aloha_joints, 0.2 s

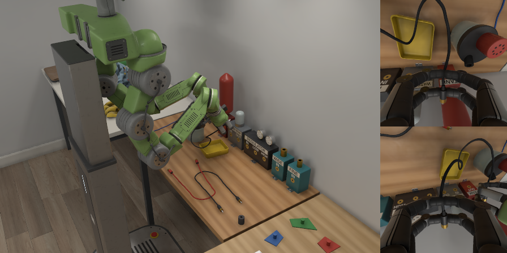R joints -8 -28 36 115 49 -113 -40, 455 -91 189, 48 28 -83, -5 95 29, 0, tips 19 -5 127, 18 5 128, -18 12 129, -18 -11 128. L joints -27 -14 42 88 119 124 67, 494 72 146, 37 15 -92, -2 99 16, 0, tips 18 7 129, 18 -6 130, -18 -11 129, -18 11 128. Torso joints 742. Base. Camera -379 -1300 1061, 42 76 -51, 86 -50 -5
[-0.472, -0.245, 0.734, 1.543, 2.070, 2.169, 1.175, 0.00, 0.018, 0.007, 0.129, 0.018, -0.006, 0.130, -0.018, -0.011, 0.129, -0.018, 0.011, 0.128, -0.139, -0.482, 0.636, 2.008, 0.856, -1.964, -0.694, 0.00, 0.019, -0.005, 0.127, 0.018, 0.005, 0.128, -0.018, 0.012, 0.129, -0.018, -0.011, 0.128, 0.742, 0.000, 0.000, 0.000]

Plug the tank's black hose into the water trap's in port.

[-0.533, -0.058, 0.693, 1.214, 1.870, 2.306, 1.134, 0.00, 0.018, -0.014, 0.112, 0.018, 0.026, 0.100, -0.018, 0.019, 0.105, -0.018, -0.019, 0.104, -0.152, -0.433, 0.638, 1.858, 0.857, -2.086, -0.675, 0.00, 0.019, 0.013, 0.114, 0.018, -0.024, 0.103, -0.018, -0.019, 0.104, -0.018, 0.018, 0.105, 0.742, 0.000, 0.000, 0.000]
